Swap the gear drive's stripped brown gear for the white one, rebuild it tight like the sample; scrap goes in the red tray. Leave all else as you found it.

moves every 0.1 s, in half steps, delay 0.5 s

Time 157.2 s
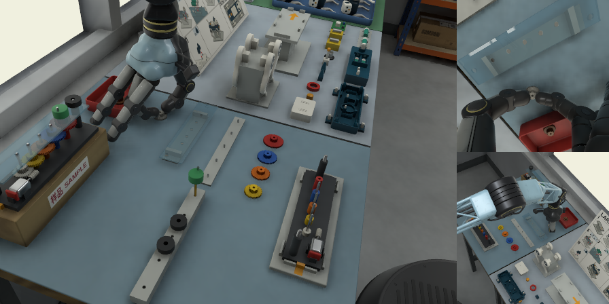C541 R474622418497600498424496435007t500484658i530625656m500514661r470625657e565479420

R507434493500506500500i500495504r500498502
R514428484500512500500
R528430463498518500500
R546442445498522500500
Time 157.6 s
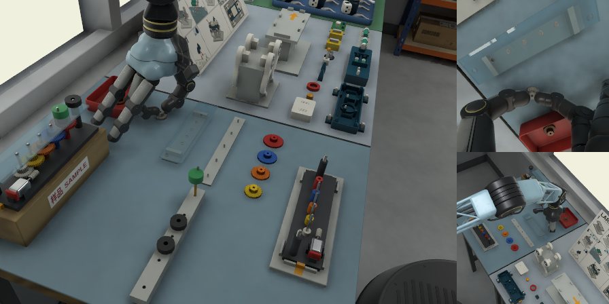C541 R474621418497600498424496435006t500483658i530620661m500513660r470621660e565479420

R559460431500528498500
R564474423500532498500
R568486416500536498500
R570492418500536498500
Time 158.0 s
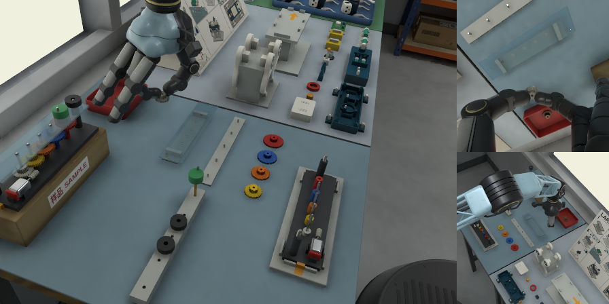C541 R476608415496600498420496439006t500484658i530615665m500513660r470617664e569469420

R568498416498538498500
R568500416498538498500
R570500416500538498500
R570498416500538500500
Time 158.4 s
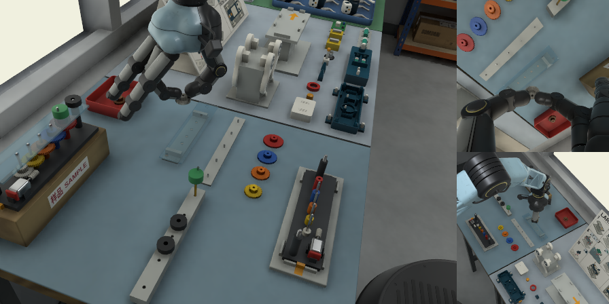C541 R488600400496600499409495458006t500484658i530614666m500513660r470617663e574452411

R570500416500538500500
R570500418500536498500
R570500416500532498500e511470428
R568500416498530498500e513472428
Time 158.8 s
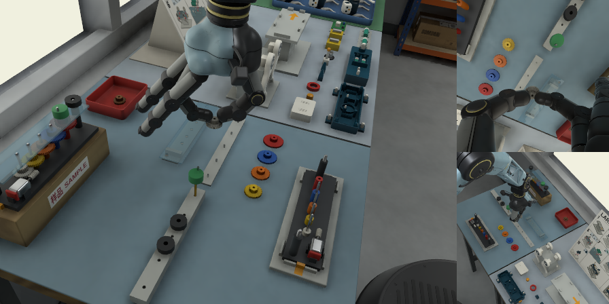C541 R503600383496600499401496485006t500484658i530614666m500513660r470617663e576440396

R564500423498526500500e512476426
R557502430500520500500e513482432
R545508447500514498500e505492449
R529514467500508498500e496502466
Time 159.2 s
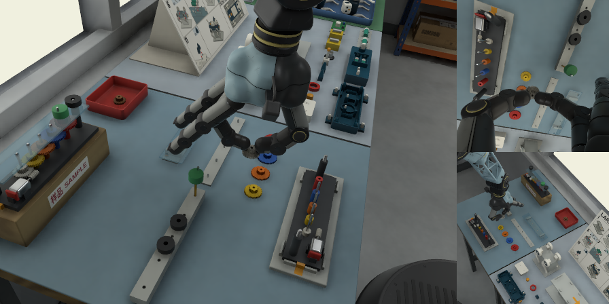C541 R518599366496600501401496513006t500484658i530614666m500513660r470617663e578431378

R512512485500504498500
hold
hold
hold
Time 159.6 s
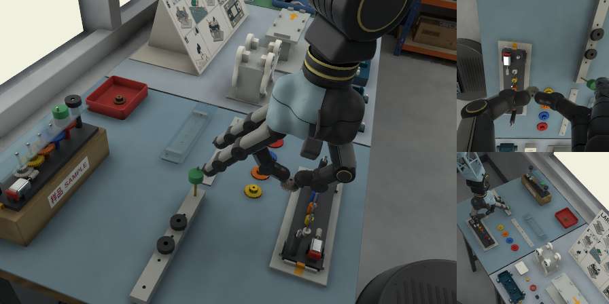C541 R531600350495600501405495530006t500484658i530614666m500513660r470617663e581426363

R515500488
R530504479
R526510481
R513516491
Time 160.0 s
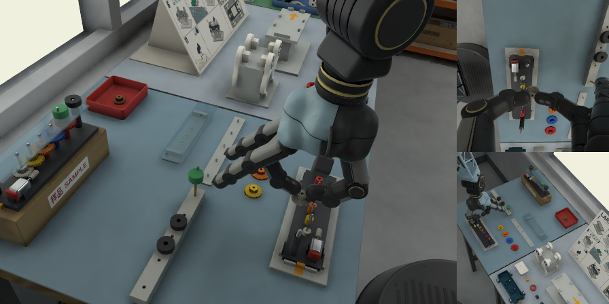C541 R534602347496600501406496533006t500484658i530614666m500513660r470617663e580426358

R504514498
hold
hold
hold
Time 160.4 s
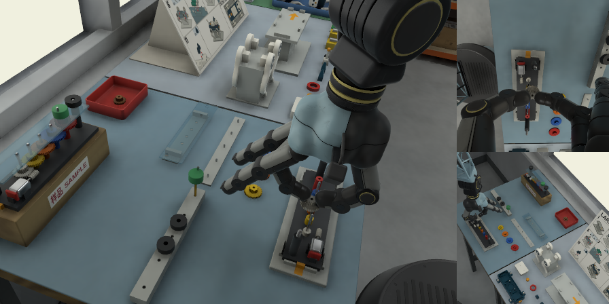C541 R537602344497600501406496533006t500484658i530614666m500513660r470617663e581425356

hold
R502502500
R502506500
Re502506500
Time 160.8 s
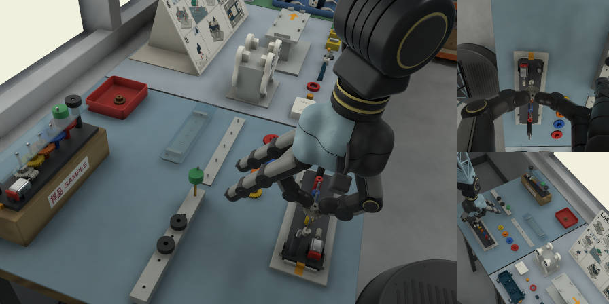C541 R538604344497600501406496533006t500484658i530614666m500513660r470617663e580427354

hold
hold
hold
hold
R500502500
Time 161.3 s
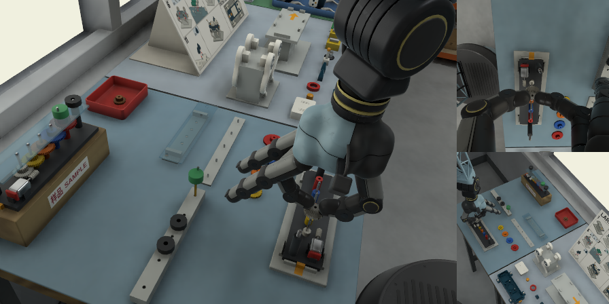C541 R538605344497600501406496533006t500484658i530614666m500513660r470617663e579427354

R500506500e500506500
R500512500e500512500
R500512500e500512500
hold
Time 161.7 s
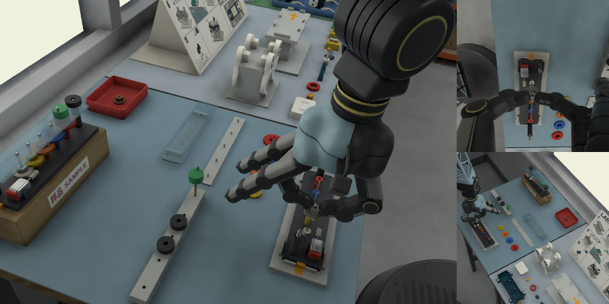C541 R538605344497600501406496533006t500484658i530614666m500513660r470617663e580427354

hold
hold
hold
R500516500
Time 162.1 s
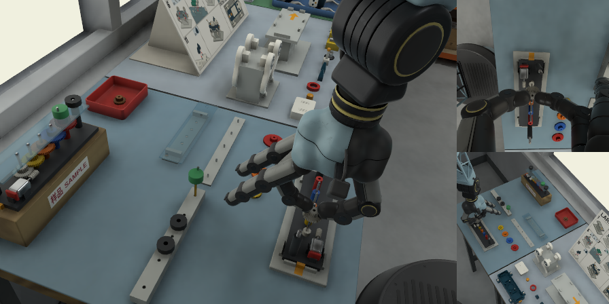C541 R538607344497600501406496533006t500484658i530614666m500513660r470617663e580429354

R500532500
R500540500
R500536500i500499500m500498499r500499500
R500522500t500501500i500499500m500499500r500499500
Rt500499500i500501500m500501500r500501500
